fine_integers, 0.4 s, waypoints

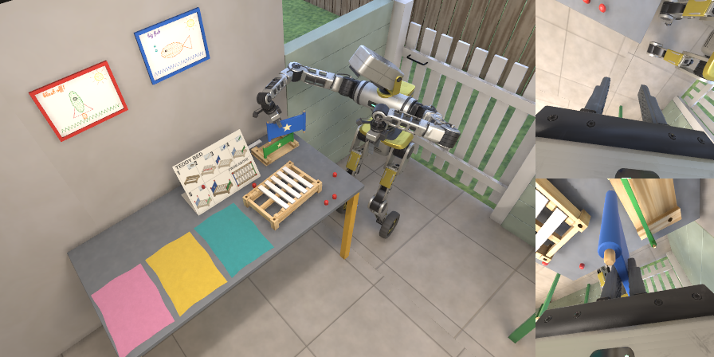R 412 -412 267, -30 16 -94, -49 -87 1, 12. L 362 122 354, -1 0 -100, -100 0 1, 45. Base. Camera 1588 633 1606, -47 -47 -75, -64 76 -7
41170,-41163,26695,-29154,7682,5195,1163,36240,12204,35355,22230,-22145,-88,4510,0,0,0

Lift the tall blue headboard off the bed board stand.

40306,-25356,26793,-26201,13505,4682,27,36688,9465,34227,22242,-22125,-46,4510,-4,0,0
